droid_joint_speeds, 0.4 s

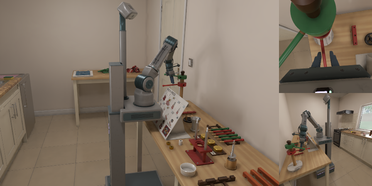R joints -26 41 41 95 -49 55 -90, 432 436 243, 26 -1 -97, -3 -100 0, 28. Torso joints 608. Base. Camera -287 -1566 760, 19 94 -29, 98 -19 1

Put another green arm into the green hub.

[0.26, -0.33, -0.22, 0.38, 0.26, -0.05, 0.70, 0.75, 0.000, 0.000, 0.000, 0.000]
